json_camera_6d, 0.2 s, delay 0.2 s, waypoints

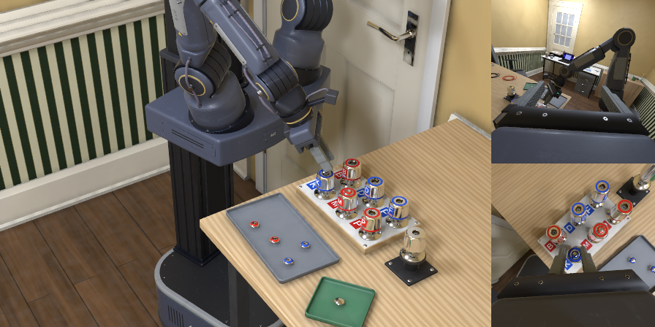R 176 -6 1768, 51 74 45, -14 59 -80, 28. L 235 -400 1824, -61 53 -59, -80 -44 41, 110. Camera 1145, -2 -81 -59
{"right": {"position": [0.176, -0.006, 1.768], "rotation": [0.851, -0.339, -0.400, -0.141, 0.587, -0.797], "gripper": 0.028}, "left": {"position": [0.235, -0.400, 1.824], "rotation": [0.042, -0.723, -0.690, -0.795, -0.442, 0.415], "gripper": 0.110}}

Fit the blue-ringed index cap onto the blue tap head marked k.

{"right": {"position": [0.174, -0.005, 1.766], "rotation": [0.965, -0.093, -0.246, -0.146, 0.587, -0.796], "gripper": 0.000}, "left": {"position": [0.236, -0.400, 1.824], "rotation": [0.041, -0.723, -0.690, -0.795, -0.442, 0.415], "gripper": 0.110}}
